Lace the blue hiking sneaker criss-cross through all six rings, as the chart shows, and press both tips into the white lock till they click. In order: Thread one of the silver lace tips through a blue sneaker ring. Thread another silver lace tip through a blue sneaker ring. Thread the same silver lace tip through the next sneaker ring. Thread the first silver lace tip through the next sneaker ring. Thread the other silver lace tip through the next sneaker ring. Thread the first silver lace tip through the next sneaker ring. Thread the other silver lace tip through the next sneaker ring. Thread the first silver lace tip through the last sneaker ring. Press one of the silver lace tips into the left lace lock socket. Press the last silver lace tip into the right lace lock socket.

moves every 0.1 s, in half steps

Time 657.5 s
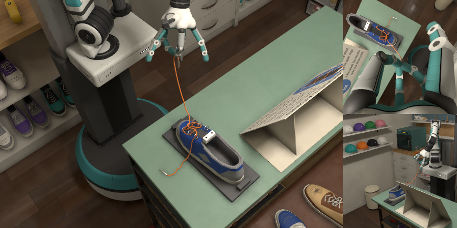C555 R490709454485588455474540588000t500493635i589471645m507506633r495504635l410471645e405636515

hold
hold
hold
hold
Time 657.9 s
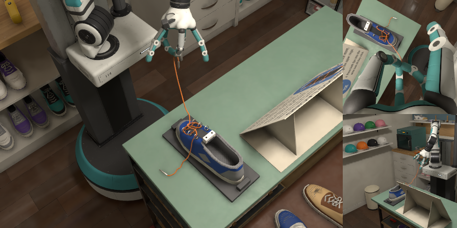C555 R490709454485588455474540588000t500493635i589471645m507506633r495504635l410471645e405636515

hold
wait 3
R500500500
R510506503500500496500
R526514507502500492500
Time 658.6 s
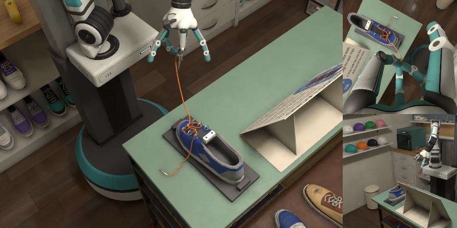C555 R492710455487588455475541588000t500493635i589471645m507506633r495504635l410471645e405636515

R547526514503498486500
R565536519503498480500
R575540520503500476500
R577542522505500474500
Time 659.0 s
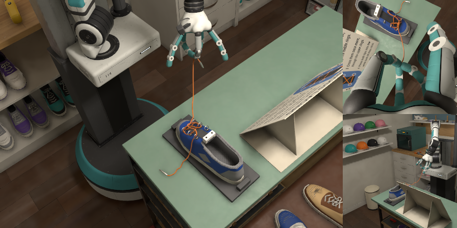C555 R508718459500590457481542589000t500493635i589471645m507506633r495504635l410471645e412635513

R577542522505498474500
R575546520507500474500
R569554518511508473500
R561564513515516475500
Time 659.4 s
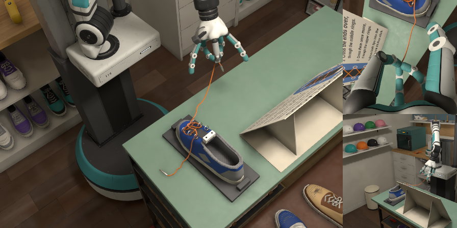C555 R523728463514591461490540591000t500493635i589471645m507506633r495504635l410471645e421636510

R553572509517524475500
R542576504521530477500
R520576499523534481500
R496572492523538487500
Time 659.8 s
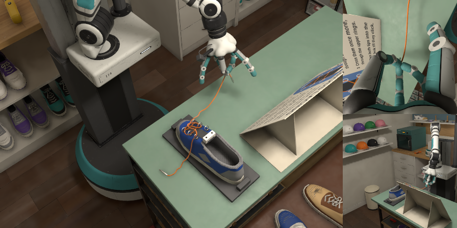C555 R532747464521594472520524595000t500493635i589471645m507506633r495504635l410471645e433637507

R469564486522540493500
R451556481520538497500
R445552479520538501500
R453548478518536503500
